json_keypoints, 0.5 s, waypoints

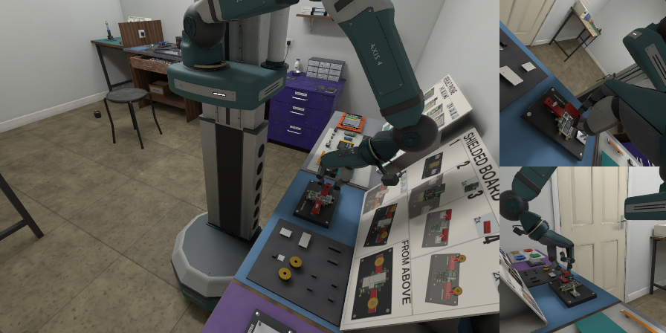R 146 437 76, -12 -6 -99, -3 -100 7, 3, tips 17 34 124, 17 59 126, 6 45 63. Base. Camera 686 463 483, -73 -35 -58, -46 89 4
{"arm": {"points": [160.8, 444.8, 194.4, 146.8, 449.2, 74.8, 146.1, 425.8, 76.3], "thumb": [16.8, 33.8, 124.3], "index": [16.5, 59.0, 125.9], "middle": [6.4, 45.4, 62.7]}, "base": [0.0, 0.0, 0.000]}

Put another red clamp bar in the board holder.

{"arm": {"points": [161.9, 444.8, 194.3, 147.7, 447.4, 74.8, 147.1, 427.5, 76.1], "thumb": [17.6, 48.8, 119.3], "index": [18.3, 43.4, 120.5], "middle": [6.4, 45.5, 62.7]}, "base": [-57.3, 0.0, 0.001]}
